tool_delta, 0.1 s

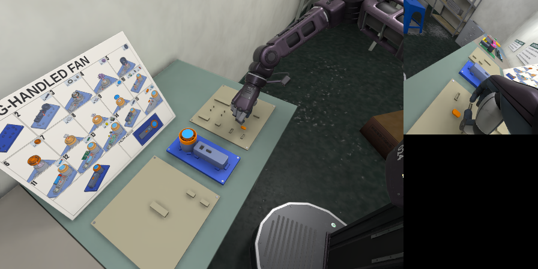R 127 520 455, -3 100 -4, -59 -5 -80, 7, tips 14 25 90, 15 53 91, 5 37 62, -8 34 55, -18 33 50. Base. Camera 561, -2 79 61, 100 2 0

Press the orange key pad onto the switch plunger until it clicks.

R500500500500500500501t500501500i500501501m500500500r500500500l501500500
